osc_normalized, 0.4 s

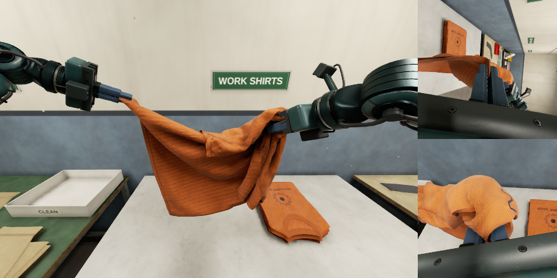R 482 -178 1354, 81 31 -50, 36 -93 0, 9. L 530 232 1428, 43 -83 -36, -14 -46 88, 3. Base. Head 0 22. Camera 122 0 1469, 93 0 -37, 0 -100 0

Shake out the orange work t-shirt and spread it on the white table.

[0.000, 0.049, -0.327, -0.023, 0.039, 0.021, 0.90, -0.015, -0.133, 0.319, 0.279, -0.314, -0.176, 0.91, 0.000, 0.000, 0.000, 0.000, 0.000]
